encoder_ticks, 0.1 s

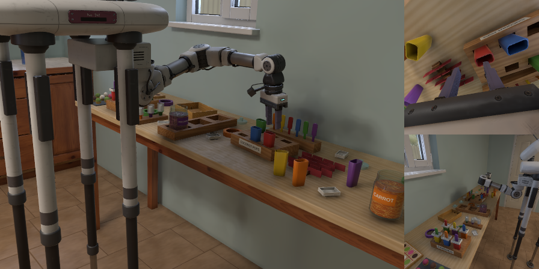R joints -13 105 85 104 81 89 105, 634 -322 1009, 12 -3 -99, 30 95 1, 47. Torso joints 638. Base. Camera -494 -1172 1407, 64 70 -31, 75 -66 4
1897,3247,3017,3235,2969,3065,3248,47,638,0,0,2048

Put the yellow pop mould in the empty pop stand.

1953,3243,3011,3204,2947,3083,3336,47,638,0,0,2048
